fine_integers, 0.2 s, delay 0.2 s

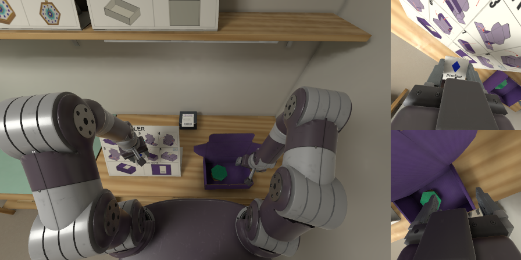R 335 -259 126, 30 -5 -95, -31 -95 -5, 93. L 342 249 214, 13 3 -99, 45 -89 3, 53. Base. Head 0 52. Camera 16 0 826, 61 0 -79, 0 -100 0
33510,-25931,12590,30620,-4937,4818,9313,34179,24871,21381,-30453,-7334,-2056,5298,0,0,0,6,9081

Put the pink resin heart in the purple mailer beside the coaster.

33470,-33546,12681,29791,-8589,2410,9313,34179,24859,21396,-30437,-7332,-2053,4356,4,-2,3,9,9076
